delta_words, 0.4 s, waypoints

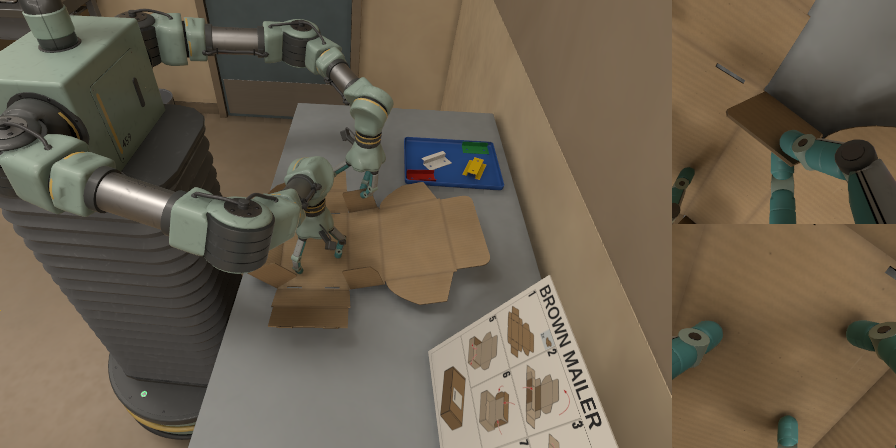R -53 785 669, -1 100 0, -100 -1 3, 101, tips 0 -58 146, 50 29 146, -50 33 146. L 67 717 820, -4 100 0, 46 2 89, 68, tips 0 6 145, 96 -56 128, -8 -6 147. Base. Camera 802, 0 72 70, 100 0 0

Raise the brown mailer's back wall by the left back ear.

R down 10 near 2 tipright 1 close 2t500499499i500497501m501497501 L left 45 up 3 near 1 tipleft 6 close 4t500491494i502499499m512509493
